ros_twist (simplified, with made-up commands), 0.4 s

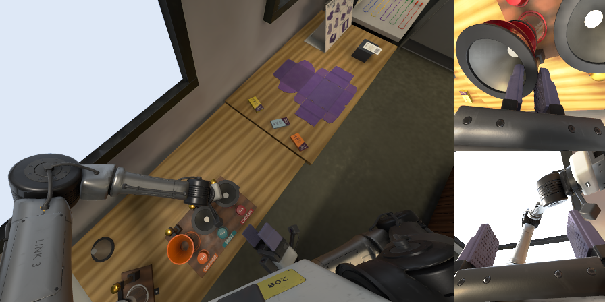R 154 -85 432, 90 40 18, 6 30 -95, 94. L 307 -3 254, -4 -24 -97, 6 97 -25, 18. Base. Head -20 69. Camera 213 -19 962, 34 -12 -93, -34 -94 0

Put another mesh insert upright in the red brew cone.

right_twist: {linear: {x: 0.000, y: 0.000, z: 0.000}, angular: {x: 0.00, y: 0.00, z: 0.00}}
right_gripper: {position: 0.094}
left_twist: {linear: {x: -0.002, y: -0.014, z: -0.056}, angular: {x: 0.00, y: 0.00, z: 0.00}}
left_gripper: {position: 0.014}
cmd_vel: {linear: {x: 0.000, y: 0.000}, angular: {z: 0.000}}
head: {pan: 0.00, tilt: 0.00}
